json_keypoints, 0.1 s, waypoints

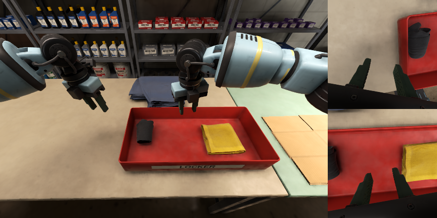R 525 -91 984, 1 -8 -100, 20 -98 8, 39. L 520 243 1003, 1 -13 -99, -33 -94 12, 46. Base. Head 0 46. Camera 184 0 1338, 70 0 -72, 0 -100 0
{"right": {"points": [523.8, -81.5, 1103.5, 518.8, -62.4, 981.4, 530.4, -120.5, 986.3]}, "left": {"points": [519.1, 257.7, 1121.5, 508.8, 211.8, 1006.4, 530.6, 273.5, 998.6]}, "base": [0.0, 0.0, 0.000], "head": [0.002, 0.799]}

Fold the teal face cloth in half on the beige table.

{"right": {"points": [523.5, -81.8, 1104.4, 518.5, -62.7, 982.3, 530.2, -120.9, 987.3]}, "left": {"points": [518.9, 258.3, 1121.3, 508.7, 212.3, 1006.1, 530.4, 274.0, 998.4]}, "base": [3.4, 26.3, 0.000]}
